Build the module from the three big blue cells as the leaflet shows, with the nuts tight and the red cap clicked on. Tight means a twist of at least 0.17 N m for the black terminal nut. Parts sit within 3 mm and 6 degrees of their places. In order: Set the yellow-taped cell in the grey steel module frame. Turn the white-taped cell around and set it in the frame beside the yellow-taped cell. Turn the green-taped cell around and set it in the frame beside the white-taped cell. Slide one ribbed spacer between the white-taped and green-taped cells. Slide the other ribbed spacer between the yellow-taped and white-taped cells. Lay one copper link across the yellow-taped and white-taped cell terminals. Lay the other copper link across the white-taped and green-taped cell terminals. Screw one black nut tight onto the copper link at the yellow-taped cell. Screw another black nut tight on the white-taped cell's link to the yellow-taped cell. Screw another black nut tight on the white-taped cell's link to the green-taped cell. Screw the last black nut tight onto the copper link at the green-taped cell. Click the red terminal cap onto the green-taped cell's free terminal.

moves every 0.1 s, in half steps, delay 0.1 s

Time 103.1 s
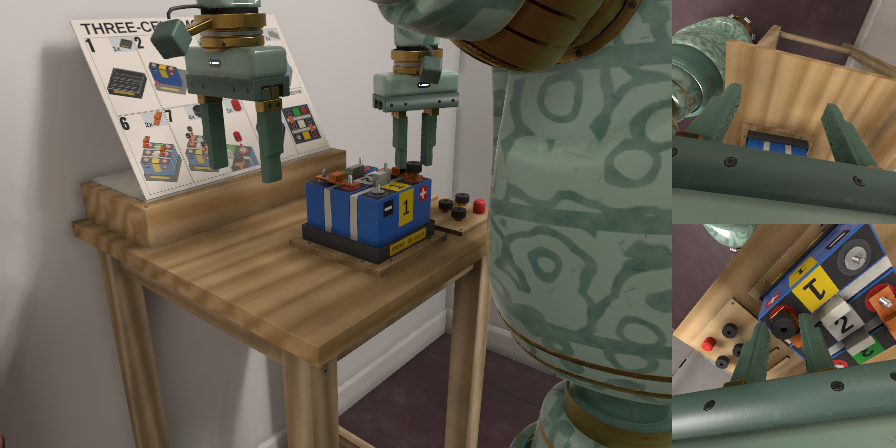C522 R531556445501600500404501470029e573501503 L476543395500600499427501568080e461477326

R516468512500458500500
R526484520500430500500
R532498523500412500500
R533504524500408500506
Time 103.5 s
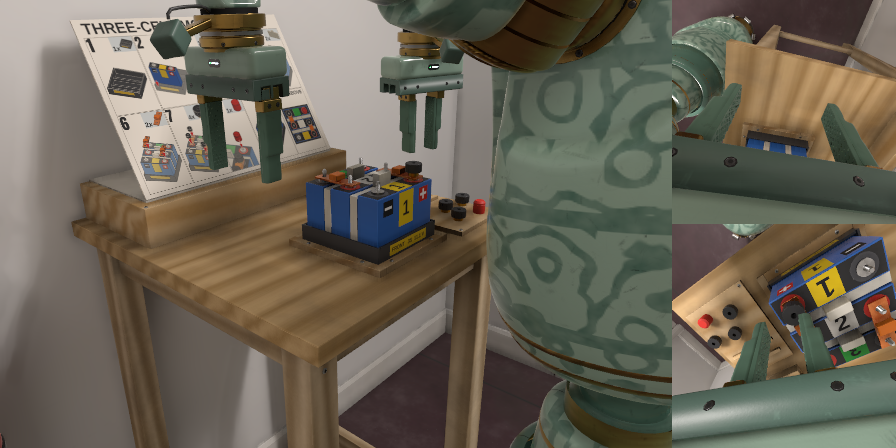C522 R535551448500600500422500438029e578494506 L476543395500600499427501568080e461477325

R533506524500406500500
R533506524500408500500
R533506524500406500500
R531506525500406500500
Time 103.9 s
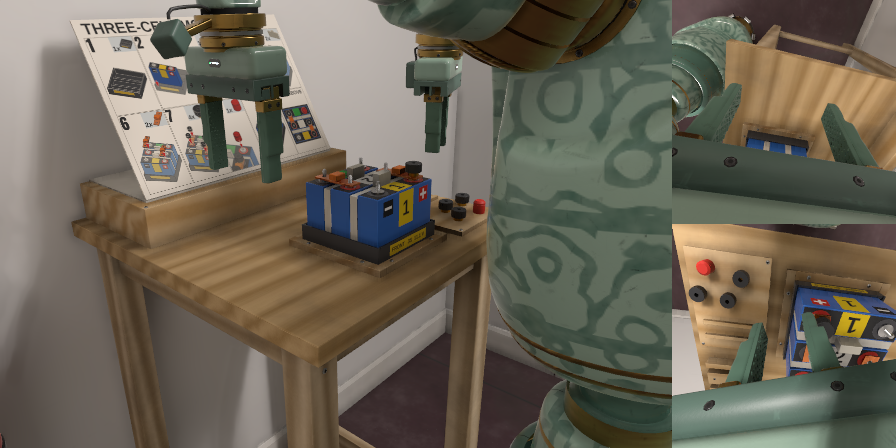C522 R542553453500600499479499402035e587490510 L476543395500600499427501568080e461477325

R533512524501406499500
R533518524501408499500
R531528525500408500500
R530542524500410500500
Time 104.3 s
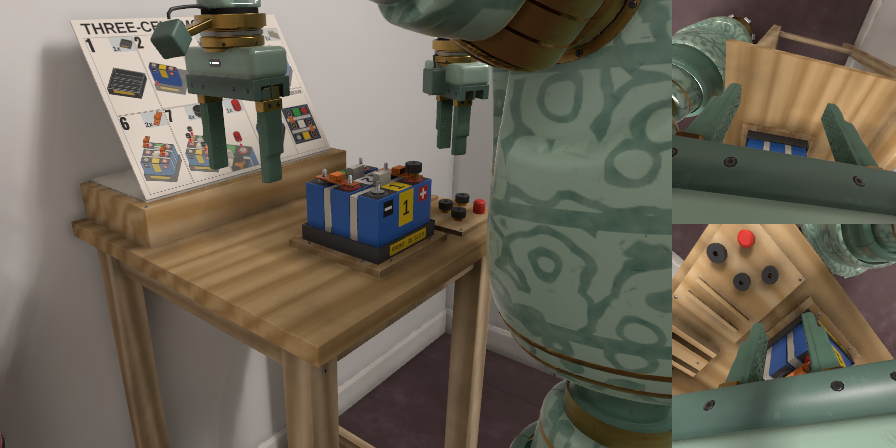C522 R548556458500600500546500411035e595487513 L476543395500600499427501568080e461477325

R526564520500426500500
R518582514501446501500
R508574506501472501500
R503554503500490500500
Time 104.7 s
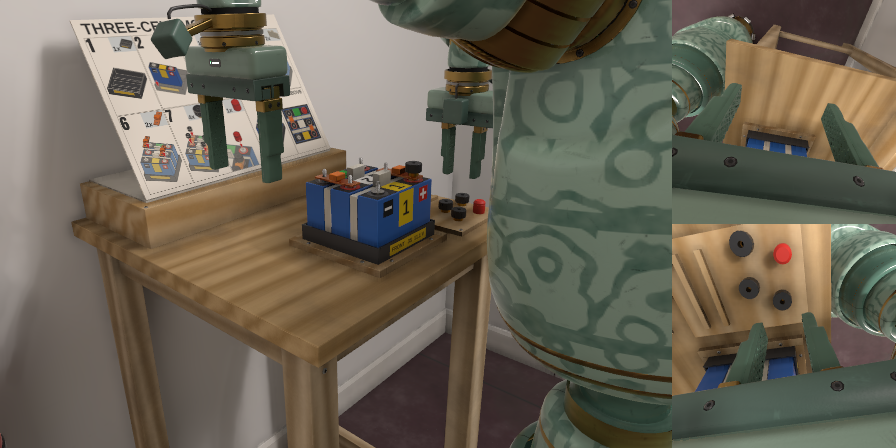C522 R553571462500600500582500443035e598493514 L476543395500600499427500568080e461477325

R500526500
hold
hold
hold
